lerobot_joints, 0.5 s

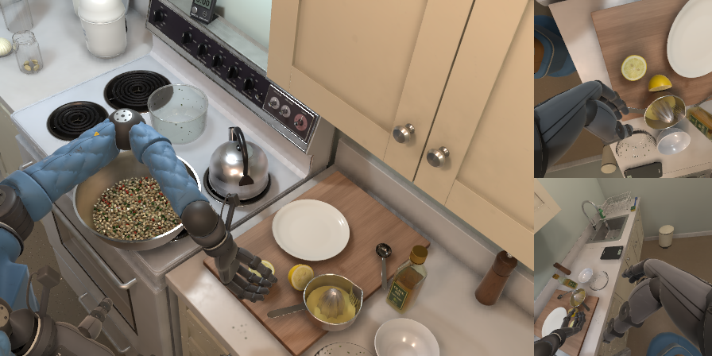R joints 130 33 -65 123 -87 101 -19, 386 -55 419, 36 70 -62, 68 -65 -34, 96, tips 17 -13 122, 29 106 124, 6 107 125, -18 107 121. L joints 104 57 -99 112 -109 60 44, 597 246 140, 90 -30 -32, 30 -10 95, 20, tips 17 -29 123, 25 -65 124, 6 -65 125, -14 -65 121. Torso joints 363. Camera 569 -510 1272, 1 68 -73, 100 5 6
{"right_j1.pos": 129.6, "right_j2.pos": 33.4, "right_j3.pos": -65.3, "right_j4.pos": 123.5, "right_j5.pos": -87.1, "right_j6.pos": 100.8, "right_j7.pos": -19.1, "right_grip.pos": 100, "right_thumb_x.pos": 16.8, "right_thumb_y.pos": -12.7, "right_thumb_z.pos": 121.9, "right_index_x.pos": 29.1, "right_index_y.pos": 105.9, "right_index_z.pos": 123.5, "right_middle_x.pos": 5.6, "right_middle_y.pos": 107.0, "right_middle_z.pos": 124.6, "right_ring_x.pos": -18.0, "right_ring_y.pos": 106.8, "right_ring_z.pos": 121.1, "left_j1.pos": 104.0, "left_j2.pos": 56.7, "left_j3.pos": -99.0, "left_j4.pos": 112.4, "left_j5.pos": -109.1, "left_j6.pos": 60.2, "left_j7.pos": 43.6, "left_grip.pos": 20, "left_thumb_x.pos": 17.3, "left_thumb_y.pos": -28.9, "left_thumb_z.pos": 123.2, "left_index_x.pos": 25.1, "left_index_y.pos": -64.8, "left_index_z.pos": 124.4, "left_middle_x.pos": 5.6, "left_middle_y.pos": -65.1, "left_middle_z.pos": 124.7, "left_ring_x.pos": -14.2, "left_ring_y.pos": -65.4, "left_ring_z.pos": 121.1, "t1.pos": 362.8}

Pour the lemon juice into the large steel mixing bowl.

{"right_j1.pos": 129.6, "right_j2.pos": 33.4, "right_j3.pos": -65.3, "right_j4.pos": 123.5, "right_j5.pos": -87.1, "right_j6.pos": 100.8, "right_j7.pos": -19.1, "right_grip.pos": 100, "right_thumb_x.pos": 16.8, "right_thumb_y.pos": -12.7, "right_thumb_z.pos": 121.9, "right_index_x.pos": 29.1, "right_index_y.pos": 105.9, "right_index_z.pos": 123.5, "right_middle_x.pos": 5.6, "right_middle_y.pos": 107.0, "right_middle_z.pos": 124.6, "right_ring_x.pos": -18.0, "right_ring_y.pos": 106.8, "right_ring_z.pos": 121.1, "left_j1.pos": 100.8, "left_j2.pos": 56.7, "left_j3.pos": -100.0, "left_j4.pos": 112.5, "left_j5.pos": -113.1, "left_j6.pos": 58.1, "left_j7.pos": 45.7, "left_grip.pos": 21, "left_thumb_x.pos": 17.3, "left_thumb_y.pos": -28.6, "left_thumb_z.pos": 123.3, "left_index_x.pos": 24.8, "left_index_y.pos": -65.0, "left_index_z.pos": 124.4, "left_middle_x.pos": 5.6, "left_middle_y.pos": -65.3, "left_middle_z.pos": 124.3, "left_ring_x.pos": -14.7, "left_ring_y.pos": -65.8, "left_ring_z.pos": 121.1, "t1.pos": 362.8}
